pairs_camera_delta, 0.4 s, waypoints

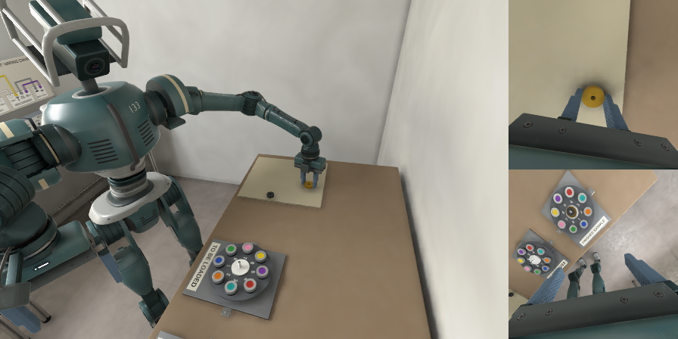R -283 203 417, 9 82 57, -78 41 -47, 110. L 220 53 1048, 9 83 56, 82 26 -51, 38. Base. Camera 1542, -9 -82 -56

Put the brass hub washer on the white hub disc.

R: position x=+0 y=+0 z=+0 | L: position x=-24 y=-23 z=-51 grip=-6 | base forward=+0 left=+0 turn_left=+0.0
